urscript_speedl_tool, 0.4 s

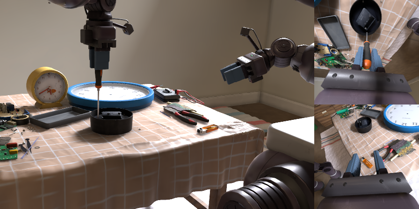R 218 197 1062, -90 42 -6, -7 0 100, 36. L -150 166 984, 0 100 -1, 56 -1 -83, 20. Camera 812, 1 27 96, 100 -4 0

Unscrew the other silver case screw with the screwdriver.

speedl(in_tool([0.000, 0.000, 0.000, 0.00, 0.00, 0.00]), a=5) # right
rq_move(156) # right
speedl(in_tool([-0.002, 0.000, -0.042, 0.00, 0.00, -0.13]), a=5) # left
rq_move(254) # left
